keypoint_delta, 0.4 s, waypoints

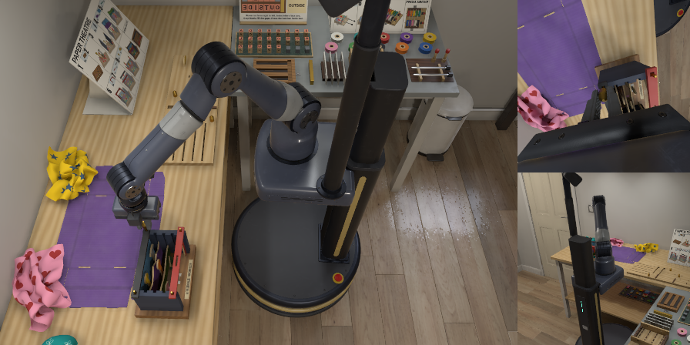R -315 1100 566, -2 100 0, 100 2 -2, 15. Base. Camera 1293, 0 83 56, 100 0 0

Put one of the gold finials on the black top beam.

R501507500514501500485500500 B500500500
